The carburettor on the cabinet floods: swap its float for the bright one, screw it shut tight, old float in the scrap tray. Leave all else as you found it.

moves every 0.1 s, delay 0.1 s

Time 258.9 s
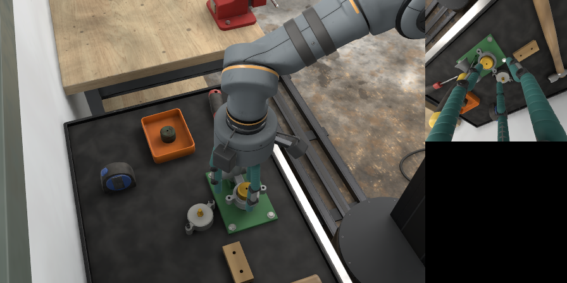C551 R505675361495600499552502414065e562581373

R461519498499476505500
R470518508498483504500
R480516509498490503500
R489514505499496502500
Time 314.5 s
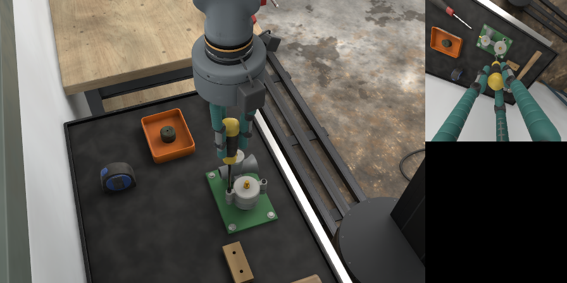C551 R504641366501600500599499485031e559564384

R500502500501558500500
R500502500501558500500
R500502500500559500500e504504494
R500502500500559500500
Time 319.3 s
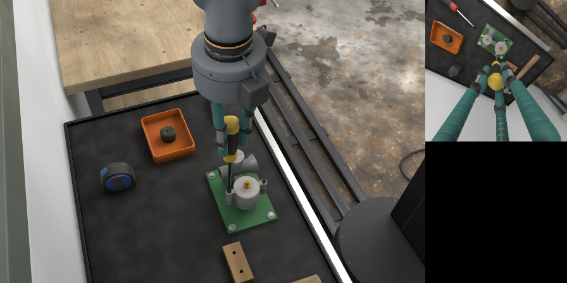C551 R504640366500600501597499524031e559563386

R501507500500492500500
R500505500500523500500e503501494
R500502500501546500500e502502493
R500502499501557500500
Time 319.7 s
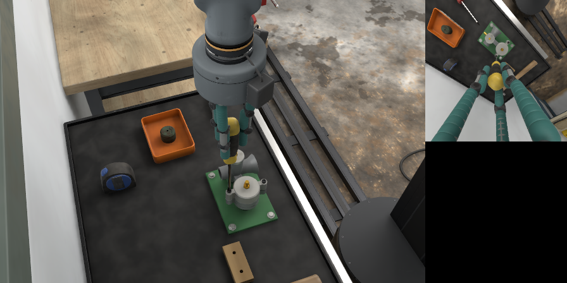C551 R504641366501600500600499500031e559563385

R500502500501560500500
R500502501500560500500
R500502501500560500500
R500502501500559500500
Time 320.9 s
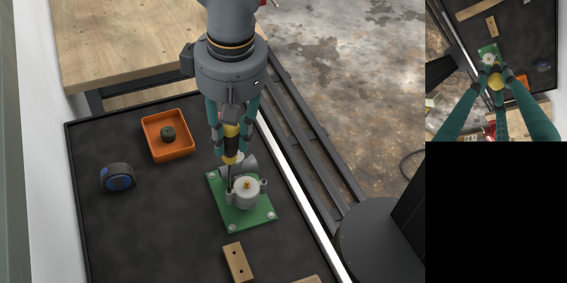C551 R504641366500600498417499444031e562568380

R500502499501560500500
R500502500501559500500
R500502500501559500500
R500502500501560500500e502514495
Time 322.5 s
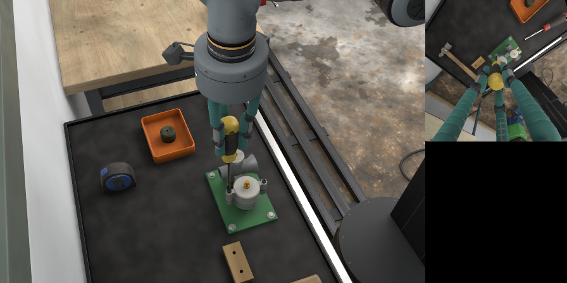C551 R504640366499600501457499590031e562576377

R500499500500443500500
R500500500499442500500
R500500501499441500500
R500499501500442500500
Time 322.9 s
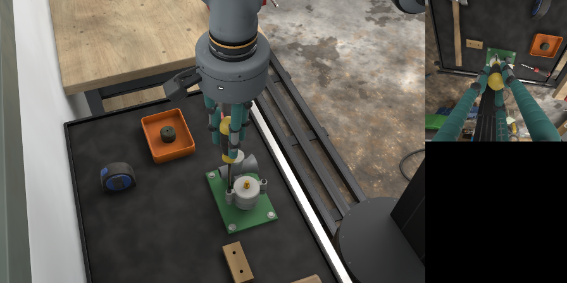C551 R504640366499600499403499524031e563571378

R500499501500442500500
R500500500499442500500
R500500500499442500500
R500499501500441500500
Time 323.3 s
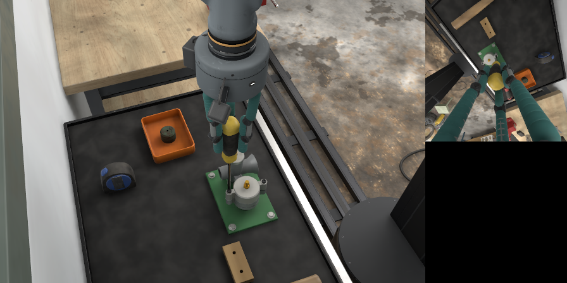C551 R504640366499600499427499432031e562566380

R500499501500442500500
R499500500500442499500
R499500500500442499500
R499500500499442500500
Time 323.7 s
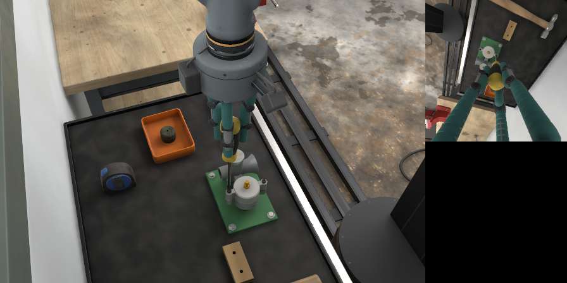C551 R504640366501600500507500400031e560564382

R500500500499442500500
R501499500500442500500
R500499500500442500500
R499500500500442499500
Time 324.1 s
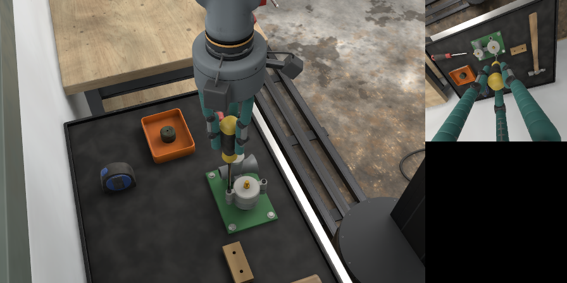C551 R504640366500600500575500433031e560563384

R500500500500441499500
R500500499500442500500
R501500499500446500500
R500503500500466500500
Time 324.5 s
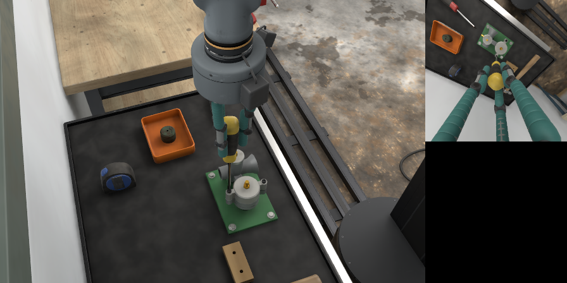C551 R504640366500600501597499525031e559563386

R500507500500492500500
R500506500500523500500e502501496
R500503500500547500500e502501494
R500503500500557500500
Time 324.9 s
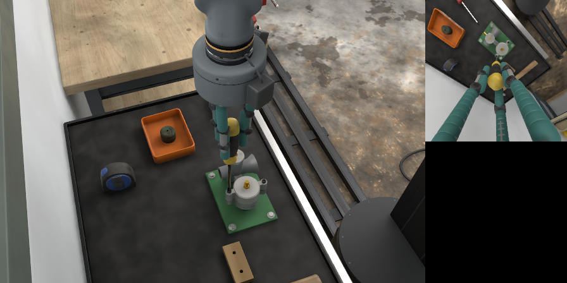C551 R504641366500600500600500500031e559563385

R500503500500559500500
R499503500500559500500
R499503500500560500500
R499503500500560500500
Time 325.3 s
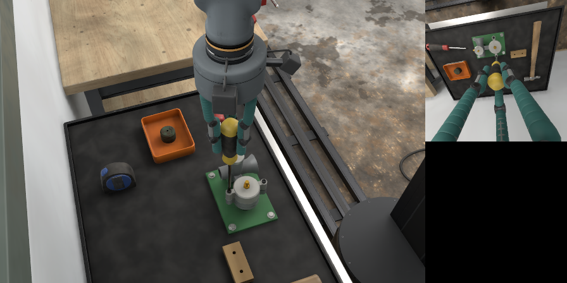C551 R504641366501600500571499430031e559563384

R500503500500560500500
R500503500500559500500
R499503499500559500500e504506493
R499503499501560500500
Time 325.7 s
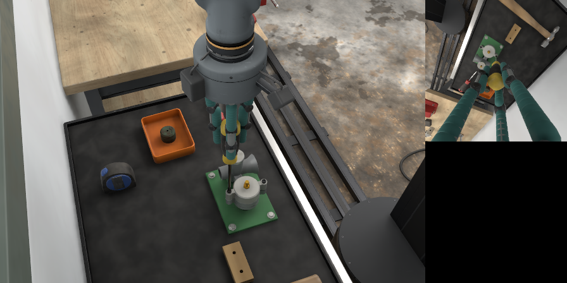C551 R504641366501600499480499402031e560565382

R500503499501560500500
R500503500500559501500
R500503500500560501500
R499503499501560500500
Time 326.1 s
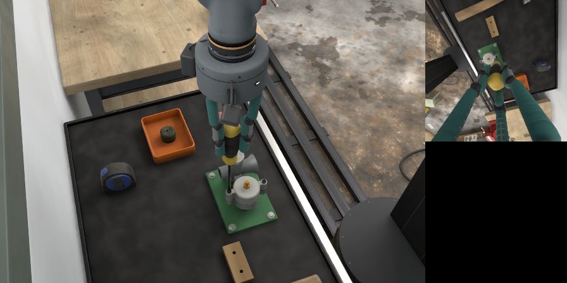C551 R504642366499600498411499454031e562566380

R499503499501560500500
R499503500500560500500e502514494
R499503500500559500500
R499503499501559500500
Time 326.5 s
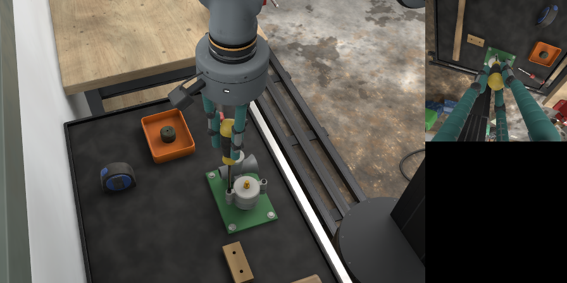C551 R504642366499600499408499540031e563571378

R499503499501560500500
R499503500500560500500
R499503500500556500500
R500503500500536500500
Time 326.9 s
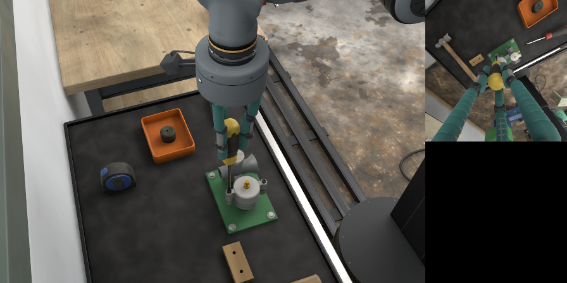C551 R504642366499600500462499592031e562575377

hold
hold
hold
R499499500
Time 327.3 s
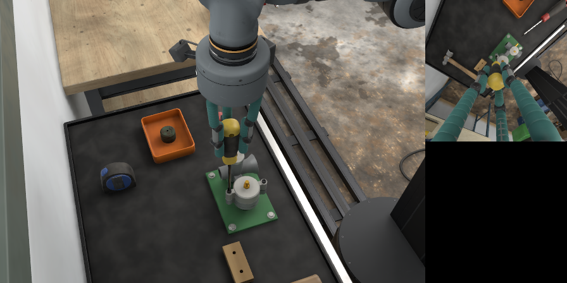C551 R504642366499600500481499598031e562576376

R499495500500497500500
R500495500500476500500
R501497501500454500500
R501499501500444500500
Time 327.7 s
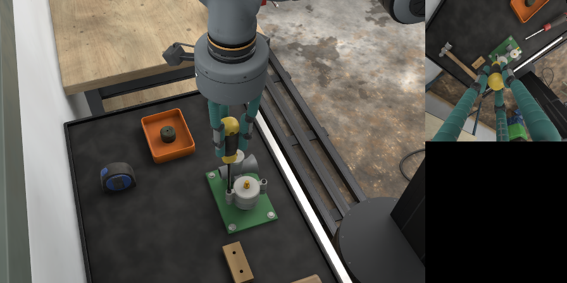C551 R504640366499600500457499590031e562575377

R500500501500442500500
R500500500500441500500
R500499500499442500500
R501499501499442500500e499494504
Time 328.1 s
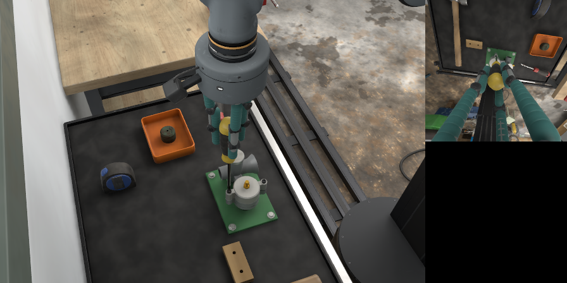C551 R504640366499600500403499524031e563569378

R500499501499442500500
R500500500500441500500
R500500500500441500500
R500500501500442500500
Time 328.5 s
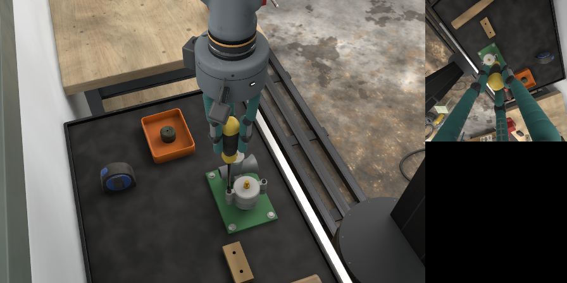C551 R504640366500600499427499432031e562565380

R500500501500442500500
R500499500499442499500
R499499500499442499500
R499500501500442500500
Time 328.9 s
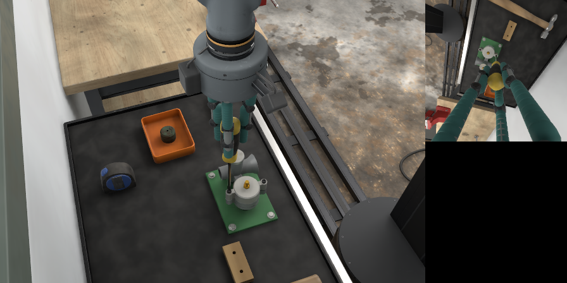C551 R504640366501600499507499400031e560564383

R500500500500442500500
R500500499500442500500
R500500500500441500500
R500500500500441499500
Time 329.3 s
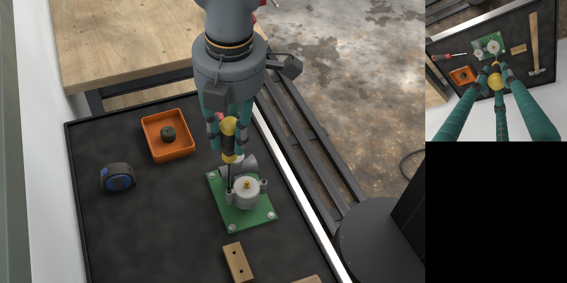C551 R504640366500600501582500442031e559563385

R500499500500442499500
R500500499499441500500
R500501499499446500500
R500503500500466500500
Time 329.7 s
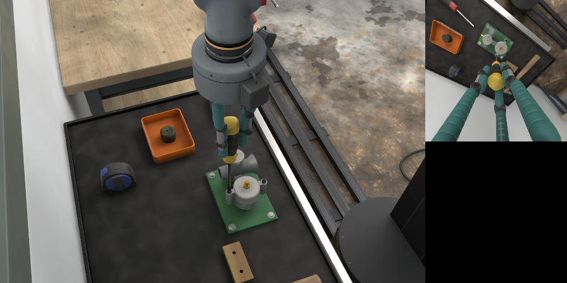C551 R504640366500600501597500525031e558563387

R500506500500492500500
R500506500500523500500
R500503500500547500500
R500503500500557500500
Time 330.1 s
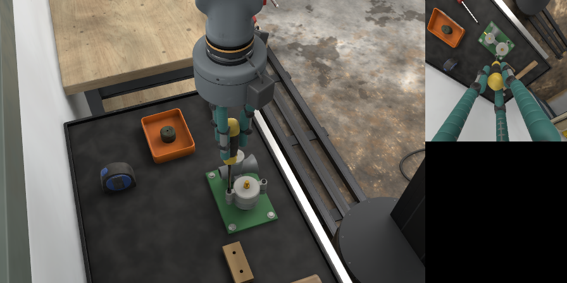C551 R504642366500600500600500500031e558563386

R500503500500559499500
R500503500500560499500e502503493
R500503500500560500500
R501503499501559500500
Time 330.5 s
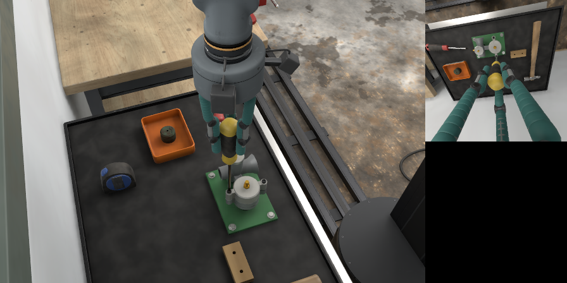C551 R504642367501600499563499423031e559563384

R500503499501560500500
R500503500500560500500
R500503500500559500500
R500503500500560500500
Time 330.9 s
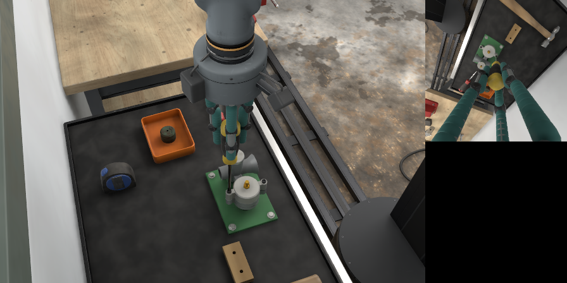C551 R504642366500600499491499400031e560564383

R500503499500560500500
R500503499500560500500
R500503499501559500500
R499503499501559500500e503510493
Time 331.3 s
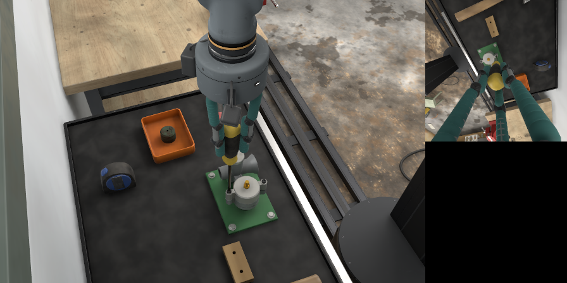C551 R504642366499600499411499454031e562565380

R499503499500560500500
R499503500500560500500
R499503499500559500500
R499503499501559500500
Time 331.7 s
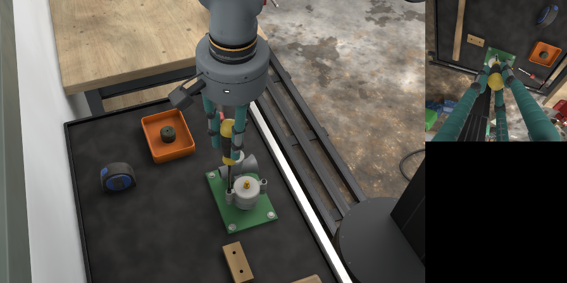C551 R504642366499600499405499530031e563568379

R499503499501559500500
R499503500500560500500
R499503500500556500500e500513497
R500503500500536500500
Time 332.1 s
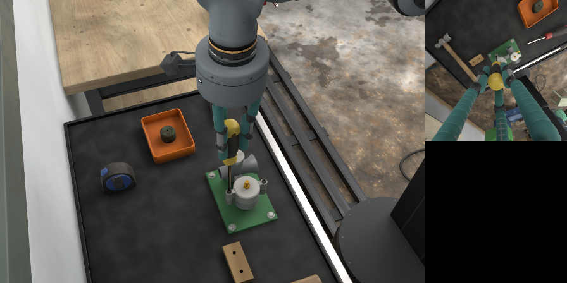C551 R504642366499600500471500596031e562574377

hold
hold
hold
R499499500
R499496500500497500500
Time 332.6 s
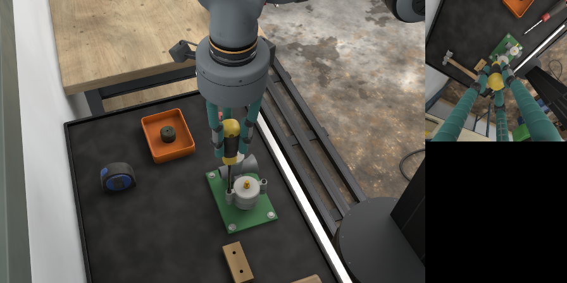C551 R504642366499600500482499598031e563574377

R500495500500476500500
R502497501500453500500
R501498501500443500500
R500500501500442500500
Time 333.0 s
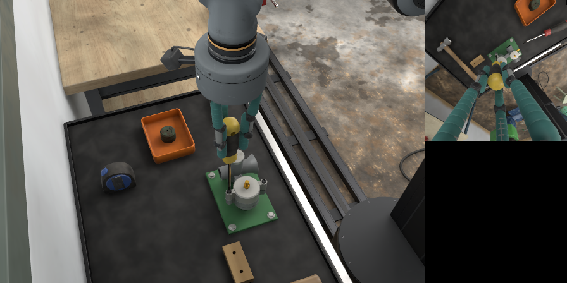C551 R504640366499600500439499579031e563570378

R500500500500442500500
R501500500499441500500e500492504
R501499500499442500500
R500499501500442500500
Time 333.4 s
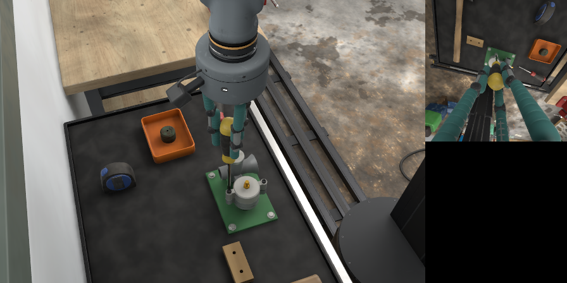C551 R504641366499600500401499513031e563567379

R500499501500442500500
R499500501499442499500
R499500501499442499500
R500500501500442500500
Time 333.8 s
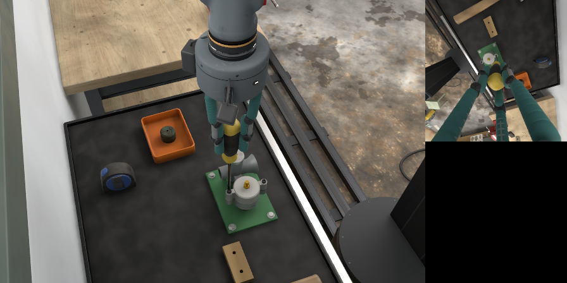C551 R504640366500600499435499424031e561564382

R500500500500442500500
R500499500500442500500
R499500500499442500500
R499500500499441499500
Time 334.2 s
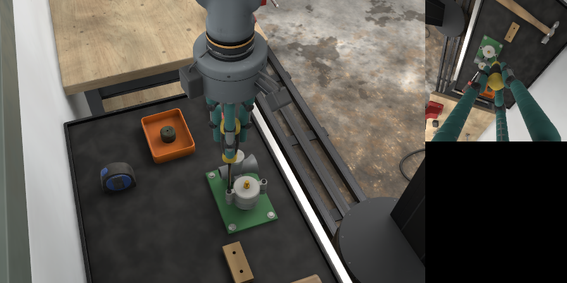C551 R504640366500600500506500400031e560563384

R500500500500442499500
R500500500500441500500
R500500500500442500500
R500499500500442500500
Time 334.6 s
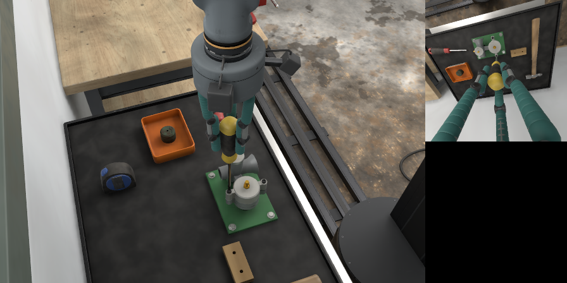C551 R504641366501600500582499442031e559563386

R500499500500442500500
R500500499500445500500
R500504499500466499500
R500507500500493499500
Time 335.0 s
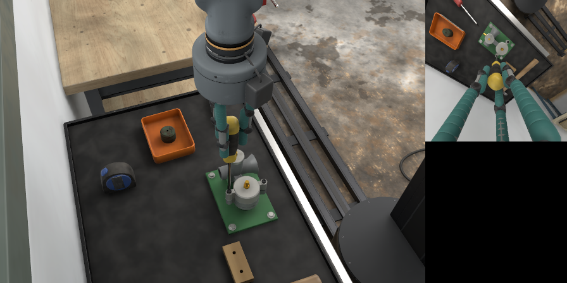C551 R504640366500600501597500525031e558563387

R500506500500523500500
R500504501500547500500
R500503500500557500500
R500503500500559500500
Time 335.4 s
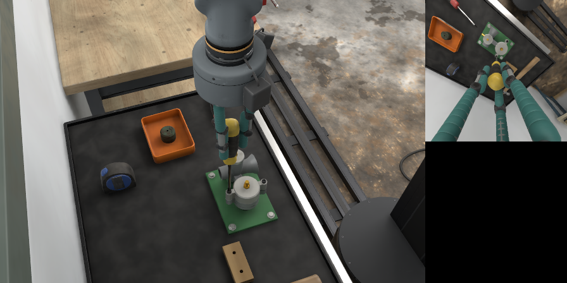C551 R504642366500600501600500499031e558563387

R500503500501559500500e503500493
R500503500500559500500
R500503500500559500500
R500503500500560500500
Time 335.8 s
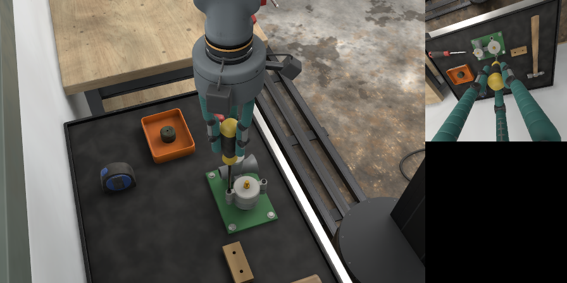C551 R504642366501600500554499416031e559563385

R499503500500559500500
R499503499501559500500
R500503499501560500500
R500503500501560500500
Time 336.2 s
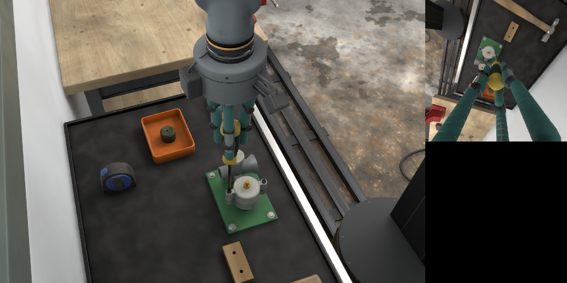C551 R504642366501600499469499405031e560563383

R500503500500560500500
R500503500500559500500e505507492
R500503499501559500500
R500503498501560500500
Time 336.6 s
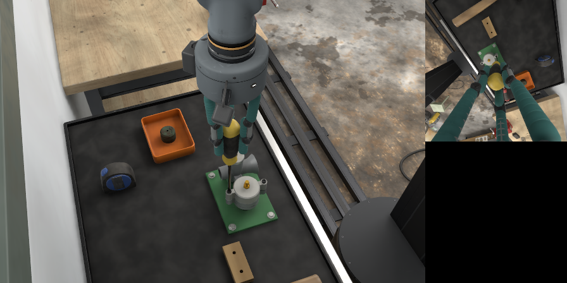C551 R504642366500600498407499464031e562566380

R500503499501559500500
R499504500500559500500
R499504500500559500500
R499504499501560500500
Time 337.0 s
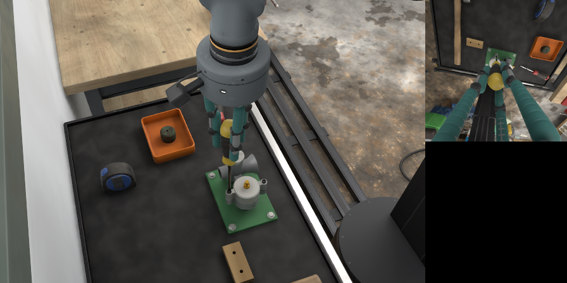C551 R504642366499600499413499550031e563569378

R499504499501560500500
R499504500500555500500
R499504500500534500500
R499504500500513500500
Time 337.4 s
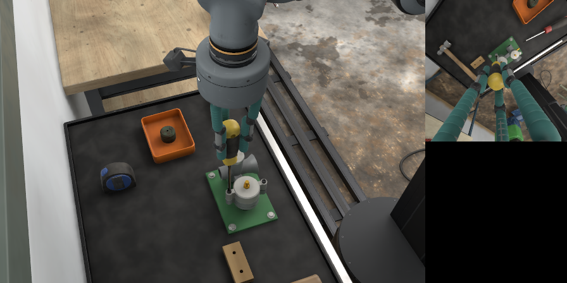C551 R504642366498600501477499597031e563572377

hold
hold
R499499500
R499495500500496499500
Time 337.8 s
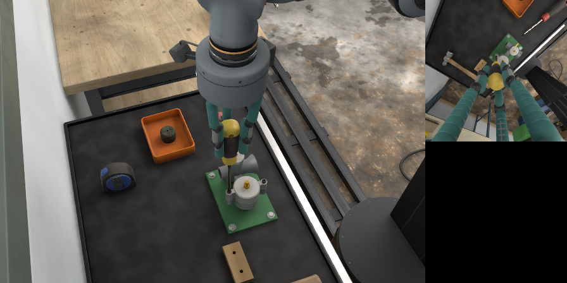C551 R504642366498600501482499598031e563572377

R500494500500475500500
R501497501500453500500
R502499501500443500500
R501499500500442500500e501492503
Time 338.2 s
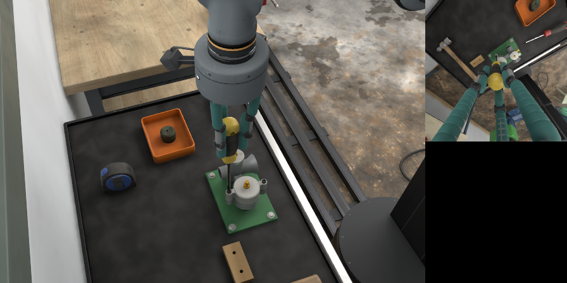C551 R504641366499600501448499585031e563570378

R500500500499442500500
R500500500499442500500
R500499502500442500500
R501499501500441500500
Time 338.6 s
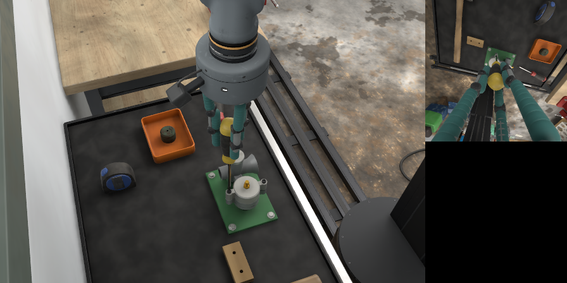C551 R504640366499600499400499503031e563565380

R500500501499442500500
R500500501500442499500
R500500501500442499500
R499500500499442500500
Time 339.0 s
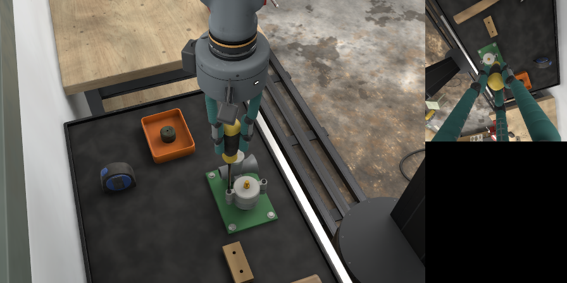C551 R504640366500600499435500424031e561563383

R499500501499442500500
R500499500500442500500
R500499500500442500500
R499500500500441499500
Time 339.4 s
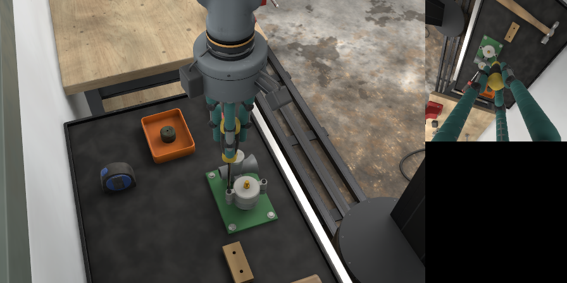C551 R504640366500600499506499400031e560562384

R499500500500442499500
R499500500500442499500
R500500500499441500500
R500500500499441500500
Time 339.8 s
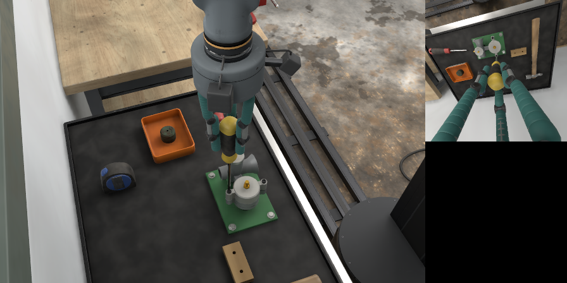C551 R504640366501600501587499452031e558563387

R500500500500442500500
R500500499500446500500
R500504499500466500500
R500507500500492500500
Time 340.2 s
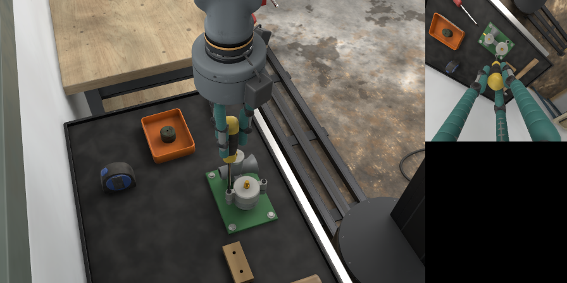C551 R504641366500600501595499530031e558563388

R500506500500522500500
R500504500500546500500
R500503500500557500500
R500503500500559500500
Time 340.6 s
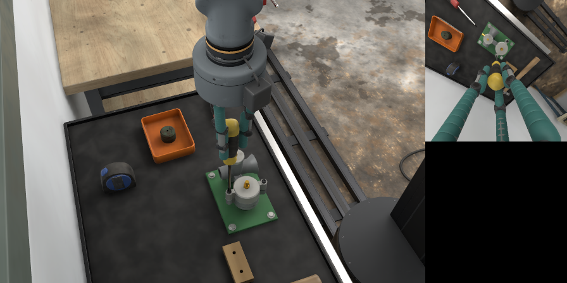C551 R504642366500600501599500489031e558563387

R500503500500559500500
R500503500500560500500
R500503500500560500500e503500492
R500503500500559500500
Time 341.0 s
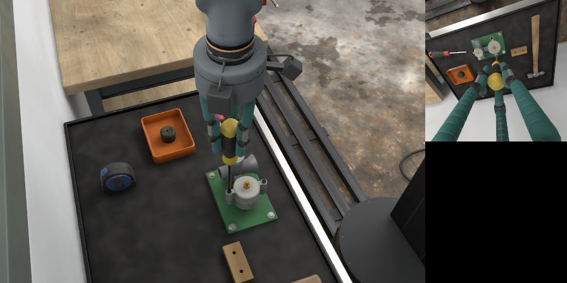C551 R504642366501600500554499416031e559563385

R500503499501559500500
R500503499501559500500
R499503500500560500500
R500503500500559500500
